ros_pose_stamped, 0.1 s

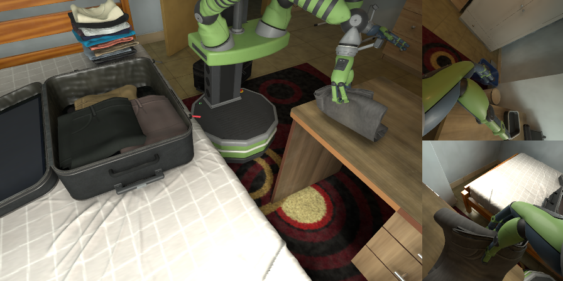R 806 -67 356, 17 31 -93, 32 -91 -25, 26, tips 12 0 146, 26 40 142, 6 41 142. L 602 494 350, 99 -6 -11, -1 -90 43, 118, tips 15 27 141, 23 -110 144, 6 -110 144. Camera 1287 -835 935, -63 32 -71, 46 89 0
right_pose: {position: {x: 0.8059, y: -0.0666, z: 0.3564}, orientation: {x: -0.972, y: -0.148, z: -0.110, w: 0.145}}
right_gripper: {position: 0.0257}
right_thumb: {thumb_x: 0.0117, thumb_y: 0.0001, thumb_z: 0.1464}
right_index: {index_x: 0.0259, index_y: 0.0403, index_z: 0.1420}
right_middle: {middle_x: 0.0064, middle_y: 0.0411, middle_z: 0.1422}
left_pose: {position: {x: 0.6022, y: 0.4940, z: 0.3504}, orientation: {x: 0.732, y: 0.143, z: 0.645, w: 0.169}}
left_gripper: {position: 0.1181}
left_thumb: {thumb_x: 0.0151, thumb_y: 0.0275, thumb_z: 0.1409}
left_index: {index_x: 0.0231, index_y: -0.1102, index_z: 0.1438}
left_middle: {middle_x: 0.0061, middle_y: -0.1103, middle_z: 0.1437}

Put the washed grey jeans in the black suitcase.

right_pose: {position: {x: 0.7938, y: -0.0802, z: 0.4019}, orientation: {x: -0.972, y: -0.141, z: -0.142, w: 0.127}}
right_gripper: {position: 0.0106}
right_thumb: {thumb_x: 0.0160, thumb_y: 0.0217, thumb_z: 0.1495}
right_index: {index_x: 0.0185, index_y: 0.0281, index_z: 0.1347}
right_middle: {middle_x: 0.0052, middle_y: 0.0341, middle_z: 0.1377}
left_pose: {position: {x: 0.6021, y: 0.4940, z: 0.3506}, orientation: {x: 0.732, y: 0.143, z: 0.645, w: 0.169}}
